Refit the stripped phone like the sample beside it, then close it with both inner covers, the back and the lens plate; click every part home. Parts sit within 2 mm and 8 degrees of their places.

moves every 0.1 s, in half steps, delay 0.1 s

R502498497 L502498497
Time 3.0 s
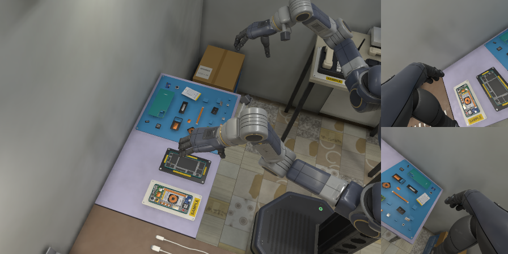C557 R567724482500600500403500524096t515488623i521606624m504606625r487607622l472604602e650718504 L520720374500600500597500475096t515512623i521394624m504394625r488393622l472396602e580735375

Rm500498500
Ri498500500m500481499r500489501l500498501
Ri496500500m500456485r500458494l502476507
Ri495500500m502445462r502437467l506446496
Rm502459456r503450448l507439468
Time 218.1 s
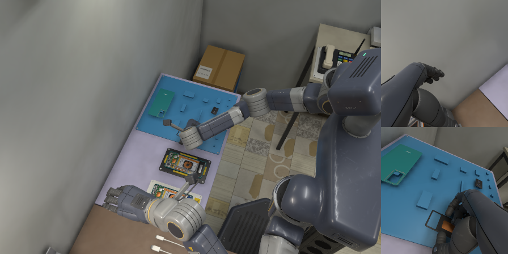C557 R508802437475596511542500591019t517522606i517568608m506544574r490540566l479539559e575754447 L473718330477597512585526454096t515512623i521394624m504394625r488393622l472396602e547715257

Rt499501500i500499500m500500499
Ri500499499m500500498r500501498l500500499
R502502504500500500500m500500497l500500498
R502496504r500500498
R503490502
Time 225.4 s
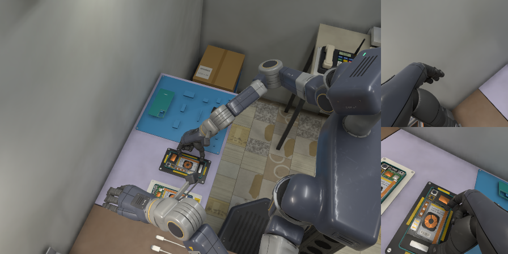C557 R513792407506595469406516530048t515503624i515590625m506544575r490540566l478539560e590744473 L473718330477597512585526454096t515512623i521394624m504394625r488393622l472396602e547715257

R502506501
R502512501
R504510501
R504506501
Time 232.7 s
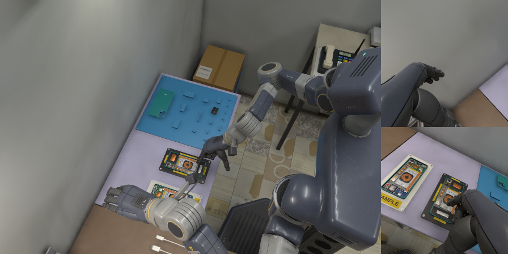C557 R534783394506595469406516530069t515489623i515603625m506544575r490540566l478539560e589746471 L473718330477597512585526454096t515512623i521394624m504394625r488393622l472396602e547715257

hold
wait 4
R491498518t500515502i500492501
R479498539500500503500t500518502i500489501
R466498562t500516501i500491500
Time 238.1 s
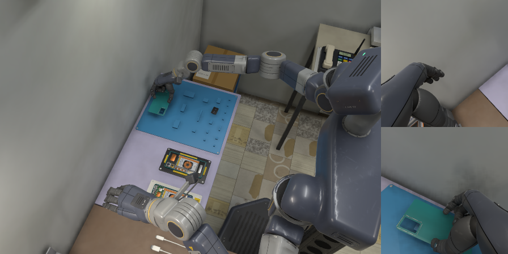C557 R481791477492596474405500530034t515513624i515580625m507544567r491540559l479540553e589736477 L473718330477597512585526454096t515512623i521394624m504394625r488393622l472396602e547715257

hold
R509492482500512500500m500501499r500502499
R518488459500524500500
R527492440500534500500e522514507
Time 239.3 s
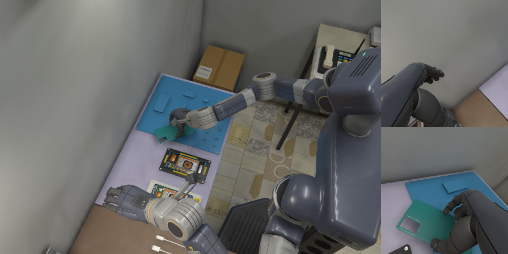C557 R498789433473596491466500594034t515513624i515580625m507545564r490542557l479541552e584750463 L473718330477597512585526454096t515512623i521394624m504394625r488393622l472396602e547715257

R543502388500566497500e429504385
R540502400500558497500e436482402
R531502421500544497500e431436446
R526502442498536499500e432414467
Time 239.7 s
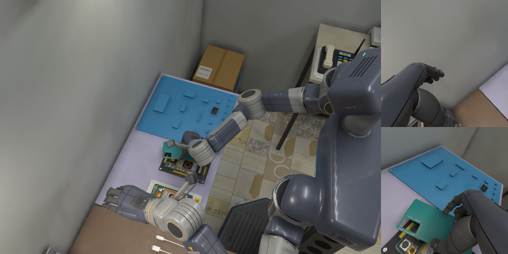C557 R506790411472596503511500599034t515513624i515580625m507545564r490542557l479541552e569751441 L473718330477597512585526454096t515512623i521394624m504394625r488393622l472396602e547715257

R520508460498528499500e459446465
R514518471498520499500e483486462
R509522484498512499500e495502476
R504518495
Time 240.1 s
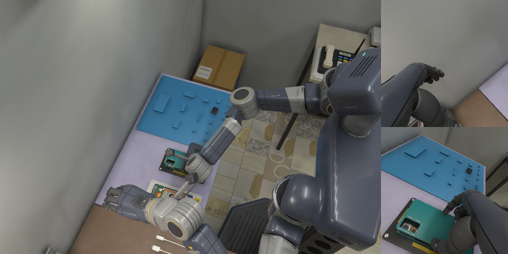C557 R509793403473596509530500595034t515513624i515580625m507545564r490542557l479541552e560740434 L473718330477597512585526454096t515512623i521394624m504394625r488393622l472396602e547715257

hold
R503502502
hold
hold
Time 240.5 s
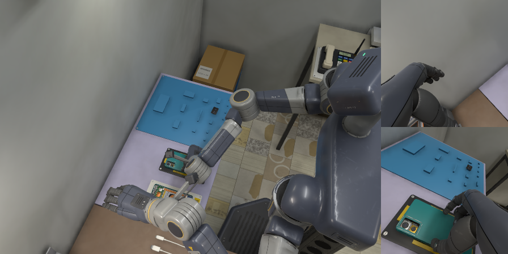C557 R509795402474596508531500595034t515513624i515580625m507545564r490542557l479541552e560740433 L473718330477597512585526454096t515512623i521394624m504394625r488393622l472396602e547715257

R502502501
R502504501
hold
hold
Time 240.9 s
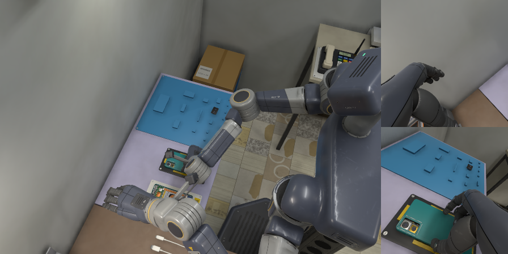C557 R509795402474596508531500595034t515513624i515580625m507545564r490542557l479541552e560741433 L473718330477597512585526454096t515512623i521394624m504394625r488393622l472396602e547715257

Rt500504500i500496500m500499503r500500502l500500501
Rt500499500i500501500m500499507r500497503l501498503
Rt500497500i500504500m500499508r500498506l500499504
R503500500i500505500m500500507r500499504
Rt500497500r500500503l500500502
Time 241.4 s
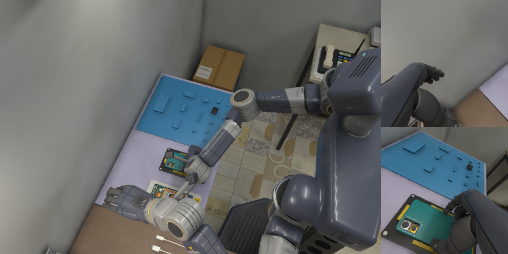C557 R509795402474596508531500595035t515512625i515581625m507544570r490540561l479539555e560741433 L473718330477597512585526454096t515512623i521394624m504394625r488393622l472396602e547715257

Rr500500502l500500502
Rr500500502
Rr500500502l500500502
hold
Rt499500500r500500501
Rl501500501
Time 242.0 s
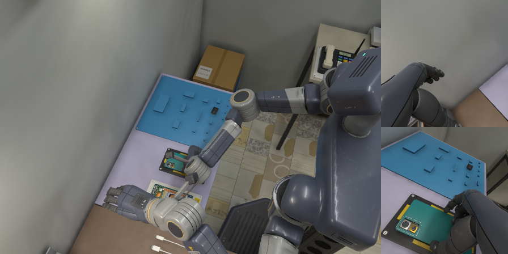C557 R509795402474596508531500595040t515509625i515585625m507544574r490540565l478539559e560741432 L473718330477597512585526454096t515512623i521394624m504394625r488393622l472396602e547715257

R503498502
R503490502
R503482500500498500500
R506476499500490500500
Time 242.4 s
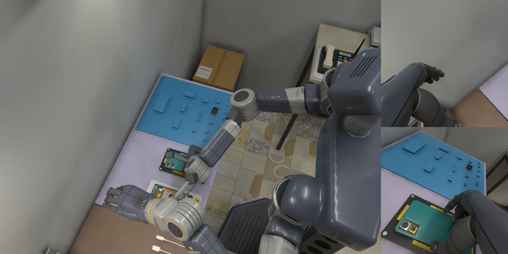C557 R509795403474596508531500595040t515509625i515585625m507544574r490540566l479539560e560741433 L473718330477597512585526454096t515512623i521394624m504394625r488393622l472396602e547715257

R507474500499478502500t501495500i500504500
R510482500496462502500t501494500i500506500
R513492500494448501500t500495500e514492558
R516498499494434498500e520488570
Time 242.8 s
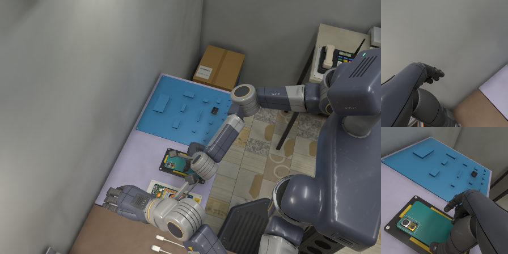C557 R510790402472596502514502599045t515506625i515588625m507544574r490540566l479539560e561739439 L473718330477597512585526454096t515512623i521394624m504394625r488393622l472396602e547715257

R517500498494426498500e529486579
R518500499491422498500e536482582
R517498498492422497500e541478583
R517498498494422495500e542474574
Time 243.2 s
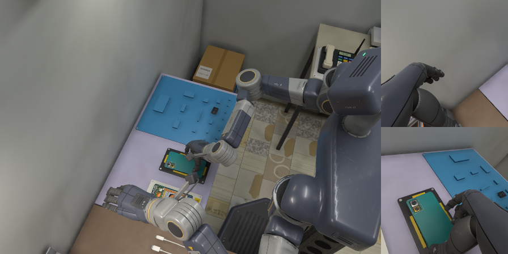C557 R513790401476596485467506594048t515503625i515590625m507544574r490540566l479539560e567736456 L473718330477597512585526454096t515512623i521394624m504394625r488393622l472396602e547715257

R515500496494424495500e544472568
R514498495494430495500e540470557
R512498497496438495500e532472544
R510498497498452496500e521478528
